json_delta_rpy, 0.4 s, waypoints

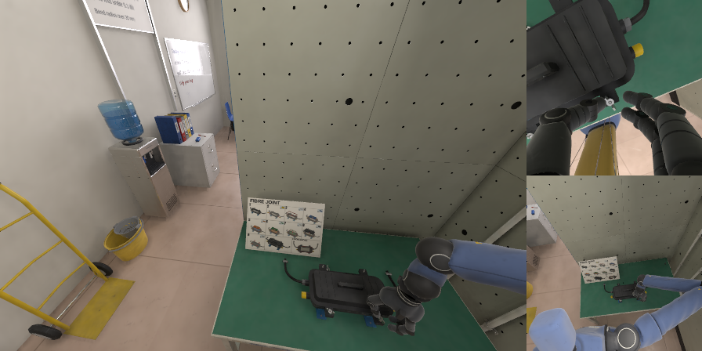R 430 -396 142, -1 -1 -100, -46 -89 1, 26, tips 0 -25 176, 15 23 178, -15 23 178. Base. Camera 141 3 928, 81 12 -57, 14 -99 -1

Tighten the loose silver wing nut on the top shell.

{"arm": {"position": {"x": 2.0, "y": -32.1, "z": 0.0}, "rotation": {"roll": 0.2, "pitch": -0.1, "yaw": 0.0}, "thumb": {"thumb_x": 0.0, "thumb_y": -0.7, "thumb_z": -0.5}, "index": {"index_x": 0.0, "index_y": -0.4, "index_z": -0.4}, "middle": {"middle_x": 0.0, "middle_y": 0.4, "middle_z": -0.1}}}
